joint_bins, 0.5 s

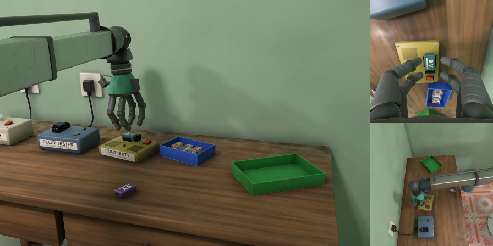R joints -71 240 259 -5 -91 17, 378 916 79, 7 -5 -100, 58 82 0, 37, tips 18 -26 146, 18 27 147, -18 27 147, -18 -26 147. Torso joints 794. Camera 450 -146 411, 8 95 -30, 100 -10 -2

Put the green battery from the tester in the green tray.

128 126 126 128 128 130 75 128 128 128 128 128 128 128 128 128 128 128 128 127
